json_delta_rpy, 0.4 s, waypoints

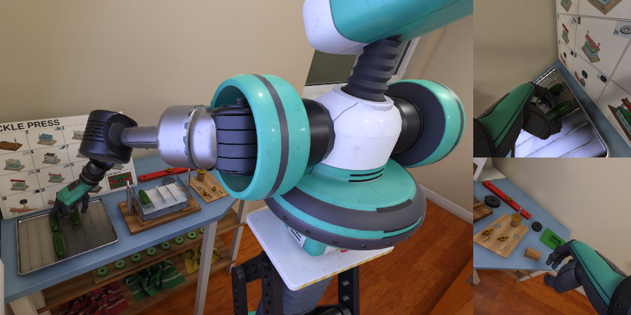R 448 -138 154, 0 0 -100, 98 18 0, 18, tips 15 30 125, 24 63 125, 6 63 126, -10 40 66, -21 39 60. L 472 529 30, -1 0 -100, 17 -98 0, 35, tips 15 -22 124, 24 -72 126, 6 -71 126, -10 -40 66, -21 -39 60. Base. Camera -304 408 718, 74 -43 -52, -42 -90 15

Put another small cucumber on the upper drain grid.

{"right": {"position": {"x": -0.1, "y": -0.1, "z": 0.1}, "thumb": {"thumb_x": 0.0, "thumb_y": -0.6, "thumb_z": 0.0}, "middle": {"middle_x": 0.0, "middle_y": 0.5, "middle_z": 0.0}, "ring": {"ring_x": -0.1, "ring_y": 0.0, "ring_z": -0.2}, "little": {"little_x": 0.3, "little_y": -0.1, "little_z": 0.0}}, "left": {"position": {"x": 0.4, "y": -0.1, "z": -4.7}, "rotation": {"roll": 0.1, "pitch": -0.1, "yaw": -0.1}, "grip": 0.31, "thumb": {"thumb_x": 0.0, "thumb_y": -3.0, "thumb_z": 0.0}, "index": {"index_x": 0.0, "index_y": 5.0, "index_z": 0.0}, "middle": {"middle_x": 0.0, "middle_y": 4.0, "middle_z": 0.0}, "ring": {"ring_x": 0.0, "ring_y": 0.1, "ring_z": 0.0}, "little": {"little_x": 0.2, "little_y": 0.0, "little_z": -0.8}}}
